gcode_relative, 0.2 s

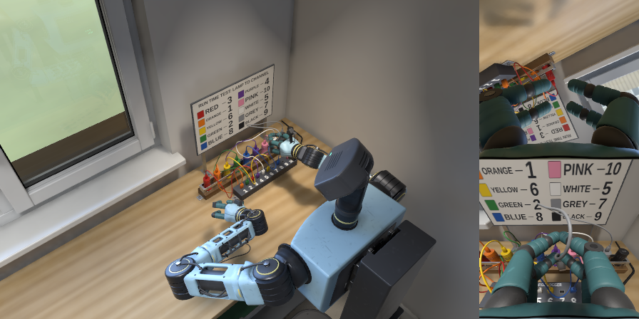R 597 -267 199, 97 1 -24, 1 -100 0, 0, tips 19 -4 131, 19 6 132, -19 8 131, -19 -7 131. L 509 73 125, 89 -1 -45, 22 88 42, 20, tips 19 18 109, 19 -18 109, -19 -18 109, -19 18 110. Base. Camera -267 610 1294, 55 -45 -70, -64 -77 -2

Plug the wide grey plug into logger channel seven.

T1 G91 G1 X-5.0 Y-2.3 Z-28.0 A-0.1 B-2.7 C-0.4 S0.3
T2 G91 G1 X-6.6 Y42.1 Z-2.5 A10.7 B11.3 C-2.2 S19.7
